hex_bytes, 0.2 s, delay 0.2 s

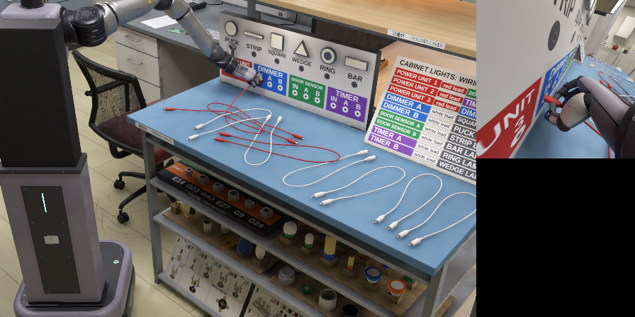R 82 895 1998, 44 82 36, 76 -14 -63, 0, tips 15 29 89, 16 48 92, 6 37 53, -8 37 47. Base. Camera 1796, 1 52 85, 100 -1 0

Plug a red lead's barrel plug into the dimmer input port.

800800800800800800EF28067D58037FB82E802800800800800800800800800800
